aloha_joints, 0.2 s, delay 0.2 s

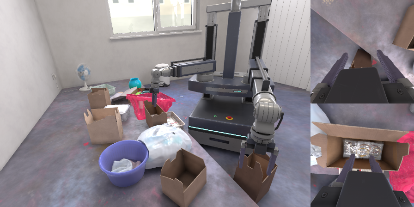R joints 45 12 2 0 -82 1, 369 -484 212, 10 -10 -99, -71 -71 0, 40. L joints 0 155 187 0 -90 0, 793 169 210, 0 0 -100, 0 -100 0, 80. Torso joints 119. Camera 1365 75 706, -81 -44 -39, -45 89 -7
[-0.001, 0.155, 0.187, -0.001, -1.571, 0.001, 1.00, 0.777, 0.012, 0.002, -0.001, -1.432, 0.010, 0.50, 0.119]

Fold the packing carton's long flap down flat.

[-0.001, 0.155, 0.187, -0.001, -1.571, 0.001, 1.00, 0.770, 0.011, 0.002, -0.004, -1.183, 0.018, 0.50, 0.119]
